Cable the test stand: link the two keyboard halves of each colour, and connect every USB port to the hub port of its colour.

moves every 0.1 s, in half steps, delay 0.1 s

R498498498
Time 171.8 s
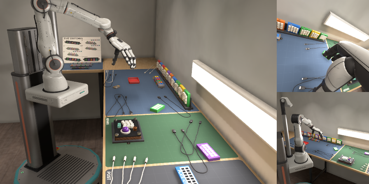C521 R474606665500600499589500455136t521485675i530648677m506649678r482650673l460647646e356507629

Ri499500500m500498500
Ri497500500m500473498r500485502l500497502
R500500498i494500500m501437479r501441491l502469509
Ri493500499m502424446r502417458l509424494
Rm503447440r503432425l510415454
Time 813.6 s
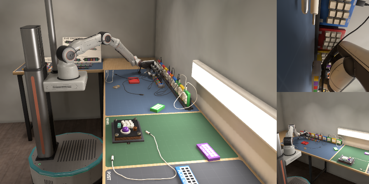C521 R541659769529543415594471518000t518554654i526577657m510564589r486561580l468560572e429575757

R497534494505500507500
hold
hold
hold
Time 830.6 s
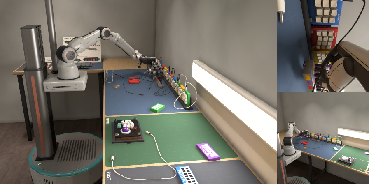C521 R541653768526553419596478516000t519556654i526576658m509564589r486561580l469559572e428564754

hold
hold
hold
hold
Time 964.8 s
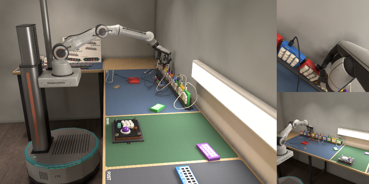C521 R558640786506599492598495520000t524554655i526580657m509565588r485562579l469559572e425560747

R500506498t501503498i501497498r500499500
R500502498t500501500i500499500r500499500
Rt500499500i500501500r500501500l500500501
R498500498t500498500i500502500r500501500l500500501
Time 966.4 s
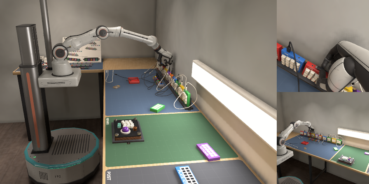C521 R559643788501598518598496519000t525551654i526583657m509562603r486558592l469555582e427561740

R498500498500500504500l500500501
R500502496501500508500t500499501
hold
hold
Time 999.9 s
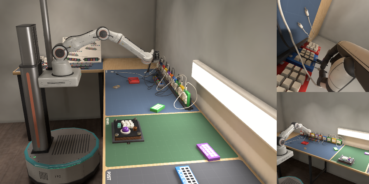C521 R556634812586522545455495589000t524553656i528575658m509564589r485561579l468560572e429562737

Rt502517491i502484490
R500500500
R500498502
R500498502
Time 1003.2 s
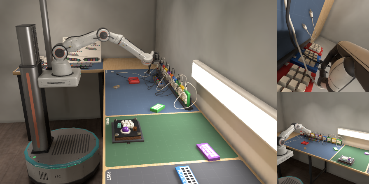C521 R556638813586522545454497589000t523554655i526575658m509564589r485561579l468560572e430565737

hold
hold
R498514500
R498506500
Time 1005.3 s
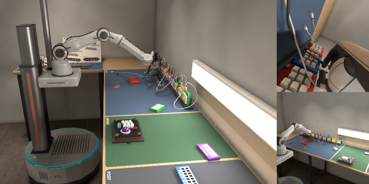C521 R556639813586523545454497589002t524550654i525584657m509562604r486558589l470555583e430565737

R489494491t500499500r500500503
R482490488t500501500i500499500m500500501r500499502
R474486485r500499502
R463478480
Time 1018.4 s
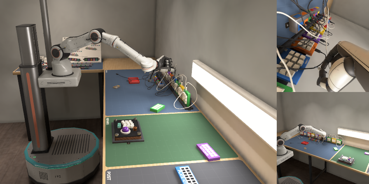C521 R570626704596526512488497599000t525553655i526576657m510564588r486561579l468560572e425561694

R504470502
R504484502
R502492502
R500494500
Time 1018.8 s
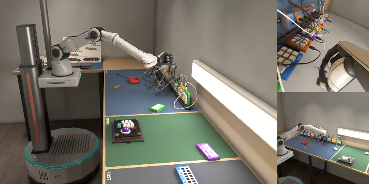C521 R571621704596526512488497599000t526554655i529576657m510564588r486561579l469560572e425559695

hold
hold
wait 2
R498498502
R497498504
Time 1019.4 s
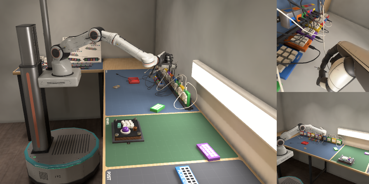C521 R572620704596526512488497599000t526553655i529576657m510564588r486561579l469560572e425559694

hold
hold
hold
hold
hold
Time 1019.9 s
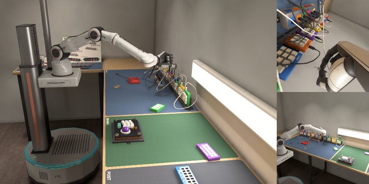C521 R571620705596526512488497599000t526553655i529576657m510564588r486561579l469560572e425559695

R506502497
R514508496
R512520497
R506530499
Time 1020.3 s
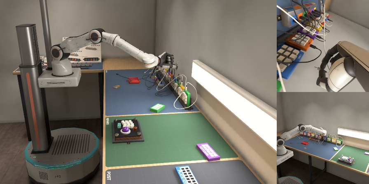C521 R574622704596526512488497599000t526553655i529576657m510564588r486561579l469560572e426561694

R500532500500500498500
R498532500
R492526501t501516492i501485491
R488516503
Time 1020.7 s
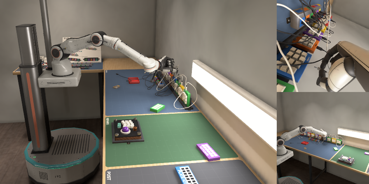C521 R574629704596525513488497599000t526553655i528576657m510564588r486561579l469560572e428567694

R482504504
R480500502
R484498500
R490496499
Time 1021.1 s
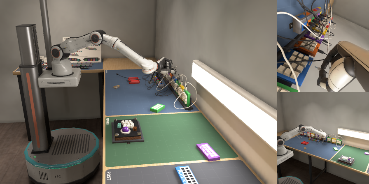C521 R571631704596525512488497599000t525553655i526576657m510564588r486561579l469560572e427564694

R494496501
hold
hold
hold
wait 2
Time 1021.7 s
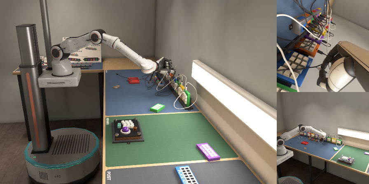C521 R570631704596525513488497599000t525553655i526576657m510564588r486561579l469560572e426563694

R494510499492500499500
R492520497486500498500
R494516499490500497500
R498508500
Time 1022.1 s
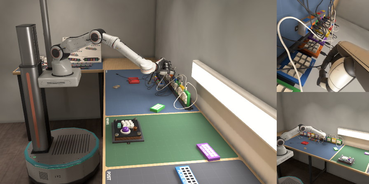C521 R569634704596525511488503599000t525553655i526576657m510564588r486561579l469560572e426562694

hold
hold
hold
R498498502
R500498502
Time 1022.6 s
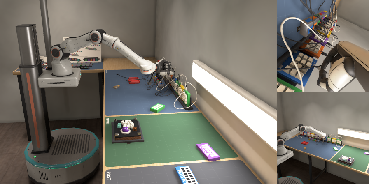C521 R569635704596525511488504599000t525553655i526576657m510564588r486561579l469560572e426563694

R500498502
hold
R496500500
R496502500
hold
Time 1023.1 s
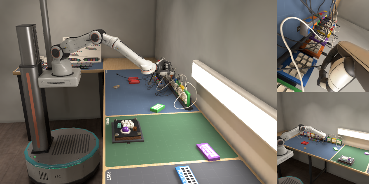C521 R569635704596525511488504599000t525553655i526576657m510564588r486561579l469560572e426563694

R498500500
hold
hold
hold
R498504500
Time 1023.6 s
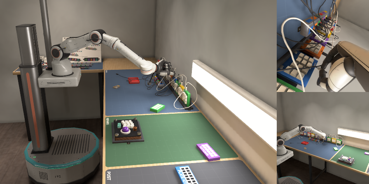C521 R569635704596525511488504599000t525554655i526576657m510564588r486561579l469560572e426563694

R498510500
R498514500t502517491i503483490
R498516500t503520489i504481488
R498516500t503523486i504478485
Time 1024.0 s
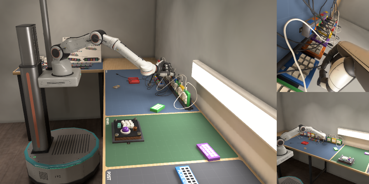C521 R569637704596525511488504599000t523554655i528576658m510564588r486561579l469560572e427564694

R498520498t505526485i504475483
R498524500t507529482i506472480
R498526500t508531481i507470478
hold
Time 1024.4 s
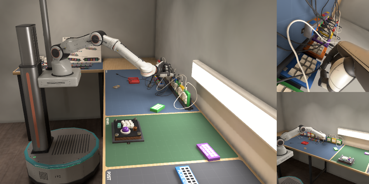C521 R569639704596524511488504599000t521554655i526576658m510564588r486561579l469560572e427566694

R498518500
hold
hold
R500520498503500506500
R500522498505500507500
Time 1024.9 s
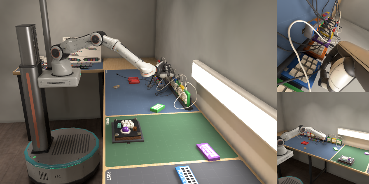C521 R569639704596524511488504599000t521555655i526576658m510564588r486561579l469560572e427566694

R500526498505500505500
R500528500
R500528500499500506500
R500526500499500508500
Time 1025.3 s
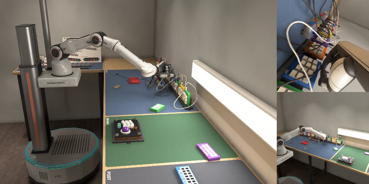C521 R570639704596527512488500599000t521555655i526577658m510564588r486561579l469560572e428568693

R500528500502500504500
R498528498506500497500
R498528498501500492500
R496528500495500491500
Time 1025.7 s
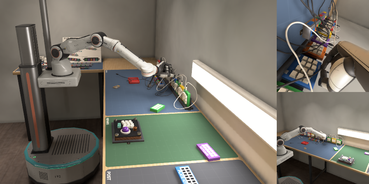C521 R570639704595528512488498599000t521555655i526577658m510564588r486561579l469560572e428568693

R498528502492500499500
R500526502491500505500
R500526502497500506500
R500526500502500504500
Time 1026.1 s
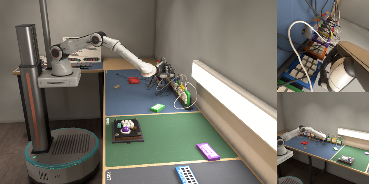C521 R569639704596526511488503599000t521555655i526577658m510564588r486561579l469560572e428567694

hold
R498526500500500502500
hold
hold
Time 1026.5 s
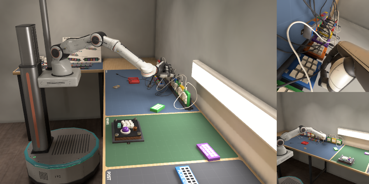C521 R570640704595527512488500599000t521555655i526577658m510564588r486561579l469560572e428567693

R498518500
R498508500
R498502500
R498496500
hold
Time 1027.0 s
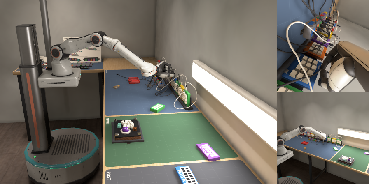C521 R570639704595528512488500599000t521555655i526576658m510564588r486561579l469560572e428567693

R498496500500500498500
hold
hold
hold
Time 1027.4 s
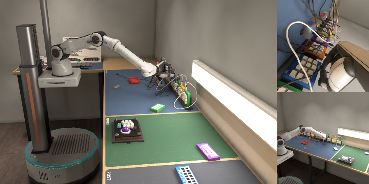C521 R570639704595528512488500599000t522555655i526576658m510564588r486561579l469560572e428566693

hold
hold
R500494500
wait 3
R498492500
hold
hold
R498494500
R498496500t506523486i505478484m500498504r500499502l501499502
Rt504507495i502495494m500495507r500498506l502497508
Rt503496499i500507498m499500510r500495510l501498508
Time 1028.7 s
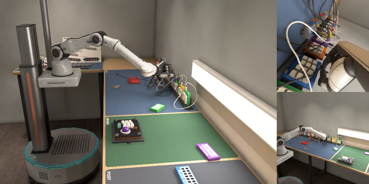C521 R570639704595528512488500599000t522555655i526576658m510564589r486561580l469559572e427566693

Rt502494500i498509499m499500513r500497510l501498509
Rt501494501i498508501
R490500501t500497501i499503501m500500503r500500503l500499504
R482498500m500500502r500500502
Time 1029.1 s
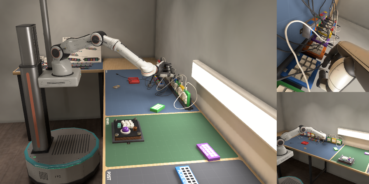C521 R570639704595528512488501599002t525549654i525585656m509561604r486557592l470556583e427566693

R471490497m500500501
R463484496i500499500
R451470494
R447464494
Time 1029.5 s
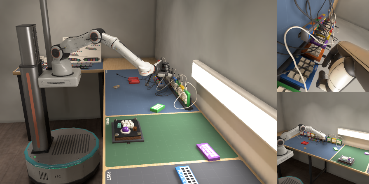C521 R564637703595527512488501599003t525549655i525585657m509561605r486557593l470556585e425560693

R466472498
hold
R498500500
hold
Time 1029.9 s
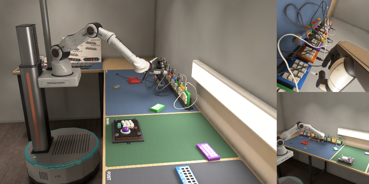C521 R557632702595528512488501599003t525549655i525585657m509561605r486557594l470556585e420552693

R494496501t500497500i500502500
R484484502i500503500
R470472504
R455460513504506503500
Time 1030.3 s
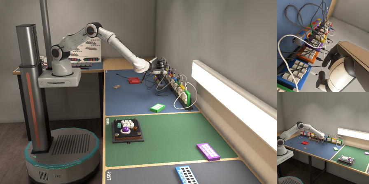C521 R556631702595528512488500599006t525546655i525587657m509562605r486557594l470556585e419550693

R447458527509512509500
R450462540514518512500
R459474545518522516500
R468484550520524516500
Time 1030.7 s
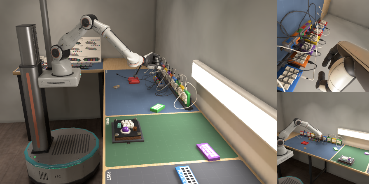C521 R546623707595532505496494600008t524546655i525588657m509562605r486557594l470556585e410536698

R470488550520526516500
R472494552520524518500
R476494553520524516500
R478498553520524516500
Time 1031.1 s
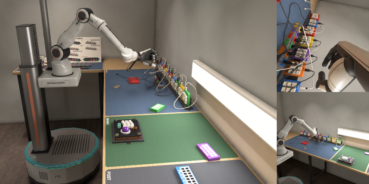C521 R539621717590544494517479596008t524546655i525588657m509562605r486557594l470556585e402527707

R480500553520524516500
R482500553520524516500
R482500555520524516500
R484504554520524516500
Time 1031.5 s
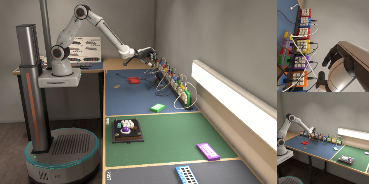C521 R535622729581556485538468587008t524546655i525588657m509562605r486557594l470556585e397522715

R484506554518524516500
R486506554518524516500
R486504554520526516500
R486508554520526516500
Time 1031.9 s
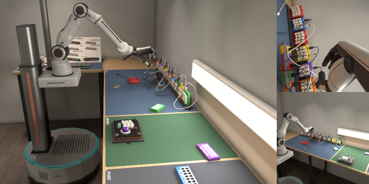C521 R532624740570569480558462572008t524546655i525588657m509562605r486557594l470556585e393519723

R488510554518524516500
R490510554518524516500
R490510554520524516500
R490508550520524514500
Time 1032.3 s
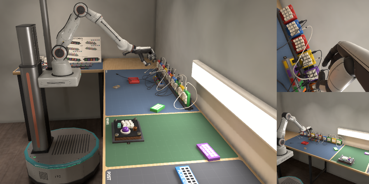C521 R529627752556580479575461554008t524546655i525588657m509562605r486557594l470556585e392519729

R490510548518522514500
R491512545516522514500
R493512543516520512500
R493510541516520512500
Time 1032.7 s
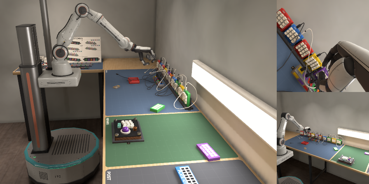C521 R526631764543588482587464534008t524546655i525588657m509562605r486557594l470556585e393520735

R493512539516520512500
R493516543516520514500
R493516545516522514500
R494518549518524516500
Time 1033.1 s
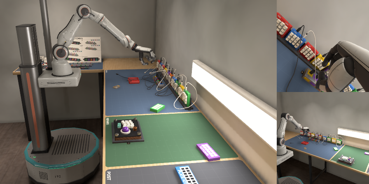C521 R525634774532594487594470517008t524546655i525588657m509562605r486557594l470556585e395522739

R492520549520524516500
R492524551520524516500
R494526553520526516500
R496528553520526518500
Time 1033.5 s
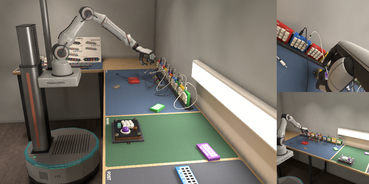C521 R523639786519598496598480496008t524546655i525588657m509562605r486557594l470556585e399527745

R496532553522524517500
R500540546520522514500
R503548544516520512500
R504550534511512509500
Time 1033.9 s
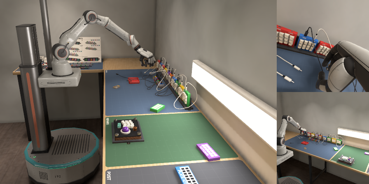C521 R522647798508599509597495475008t524546655i525588657m509562605r486557594l470556585e404534752

R506546517
R506530503
R504510500
hold
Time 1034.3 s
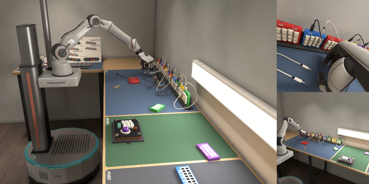C521 R524658803504599513595500470008t525546655i525588657m509562605r486557594l470556585e409541756

hold
R498498498500502500500
hold
R501500512
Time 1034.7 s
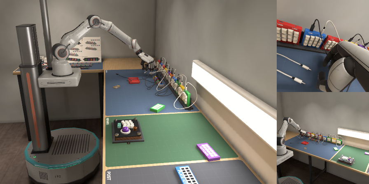C521 R524658803504599513595500469008t525546655i525588657m509562605r486557594l470556585e409542756

R506504532
R508512547500498500500
R508518551
R507522539
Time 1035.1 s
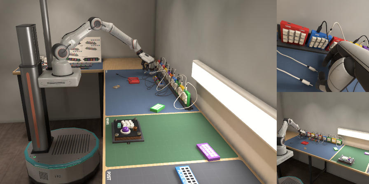C521 R525660811504599513595500470008t525546655i525588657m509562605r486557594l470556585e411546759

R503526524
R501526510
R500520502
R500514498
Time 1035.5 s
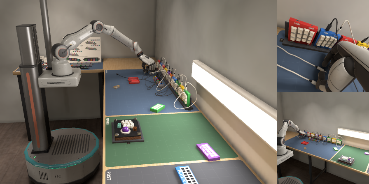C521 R526666816504599513595500470008t525546655i525588657m509562605r486557594l470556585e413553763

R498510498
R498504498
hold
hold
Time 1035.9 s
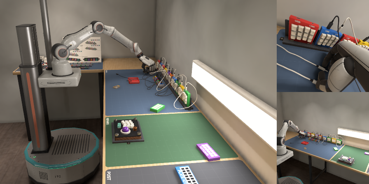C521 R526668816504599513595500470007t524546655i525588657m509562605r486557594l470556585e414554763

Rt500499500
R500498498
hold
hold
Rt500503501i500497500
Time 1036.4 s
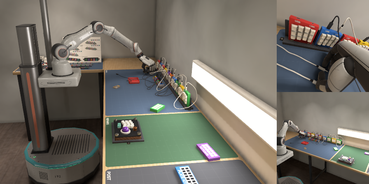C521 R526668816504599513595500470008t524546654i525588657m509562605r486557594l470556585e414554763

Rt500505501i500495500
Rt500505500i500495500
Rt500504500i501494500
Ri501494500
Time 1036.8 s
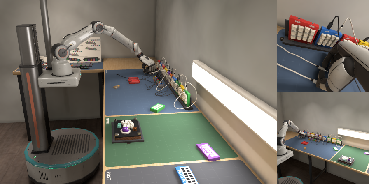C521 R526668816504599513595500470001t525550655i525584657m509561605r486557594l470556585e414554763

Rt500503500i501494500
Rt500503500i501494500
Rt500504500
Rt500501499i500498498
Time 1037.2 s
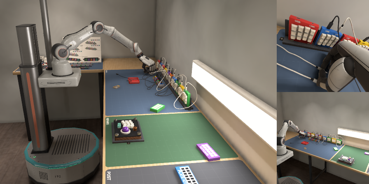C521 R526668816504599513595500470000t525553655i527577658m509561605r486557594l470556585e414554763

Rt500503497i500496496m500500497r500501498l501500497
R498500498i500496497m500500496r500500496l501500496
Rt500505498i500495498m500500495r500500496
Ri501495498m500500495r500500496l500500496
